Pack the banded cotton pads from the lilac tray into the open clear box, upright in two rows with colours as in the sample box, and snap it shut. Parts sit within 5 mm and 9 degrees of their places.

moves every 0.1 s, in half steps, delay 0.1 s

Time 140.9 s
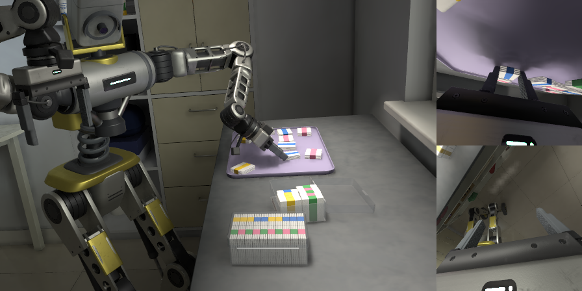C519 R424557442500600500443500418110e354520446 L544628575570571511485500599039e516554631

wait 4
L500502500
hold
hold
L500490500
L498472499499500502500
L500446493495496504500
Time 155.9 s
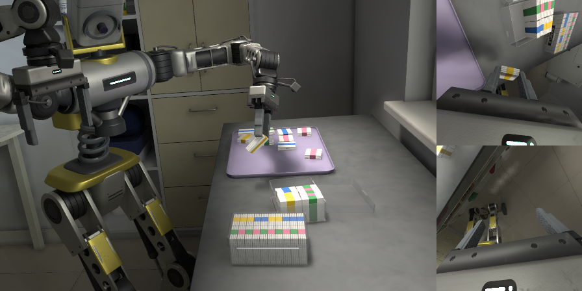C519 R424557442500600500443500418110e354520446 L524596529486586451452451427038e518549626

L510504475489524475500
L510504475489524475500
L509502474490524476500
L509502474490524476500
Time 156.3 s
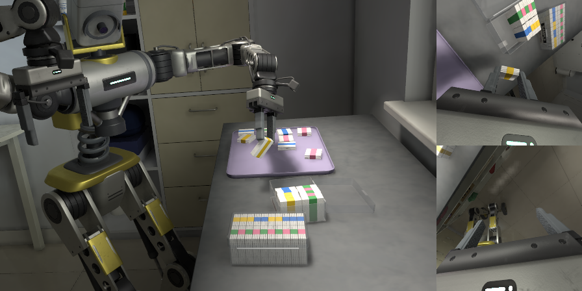C519 R424557443500600500443500418110e354520446 L526597523493584446431457442038e519550623

L509504474489524475500
L510504473489524475500
L510504473491524474500
L510504475491524474500
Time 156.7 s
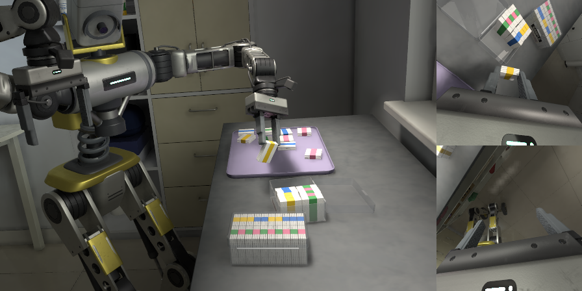C519 R424557443500600500443500418110e354520446 L528598517498581441414468459038e520552621

L510506475490526476500
L509506474489526475500
L509506474489524475500
L510506475490524476500
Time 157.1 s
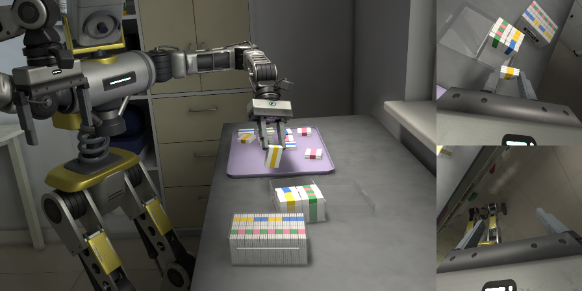C519 R424557442500600500443500418110e354520446 L530599511502576435404484479038e521554618

L509506477491522479500
L507504480491518481500
L504504488495512487500
L502502494
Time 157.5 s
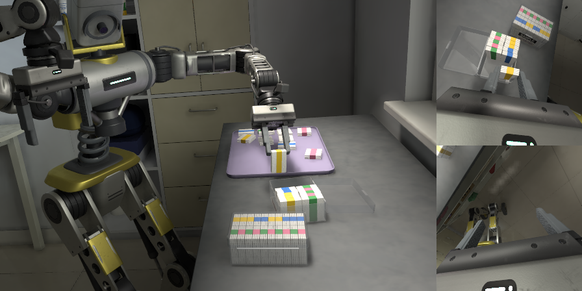C519 R424557442500600500443500418110e354520446 L532600507503571430400498495038e521556617

hold
L500500500500500500500
hold
hold
L500504490
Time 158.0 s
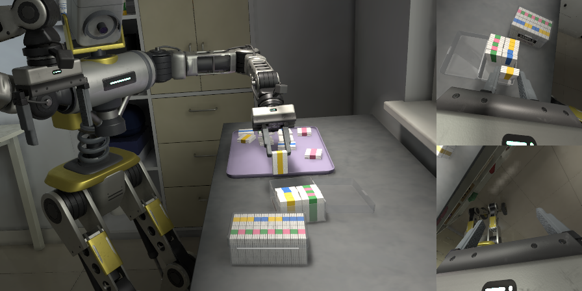C519 R424557442500600500443500418110e354520446 L532601506503571430400500496038e521556616

L501512478
L500522466498500499500e508502469
L502530457
L502536460
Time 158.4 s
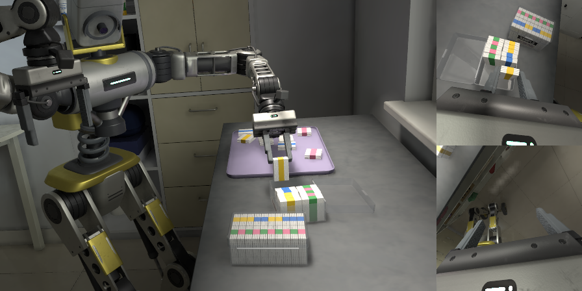C519 R424557442500600500443500418110e354520446 L532605499503570429400500496038e523557609

L501542468
L502544477
L501540481
L501528486
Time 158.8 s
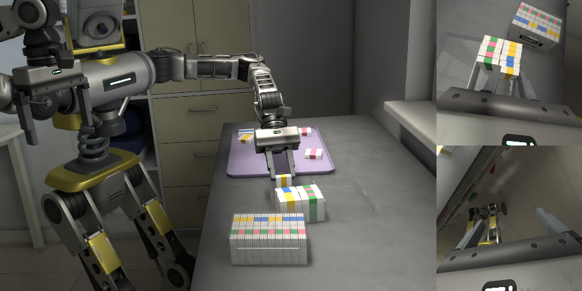C519 R424557442500600500443500418110e354520446 L532614493503571429400500496038e523562603

L501514491
L500506497
L500502500
hold
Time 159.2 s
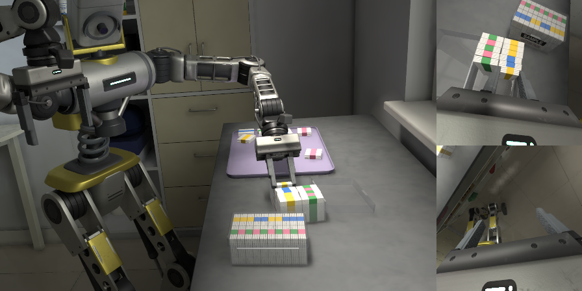C519 R424557442500600500443500418110e354520446 L532616492503570429400500496038e523563601

hold
L500500500499500502521
hold
hold
hold
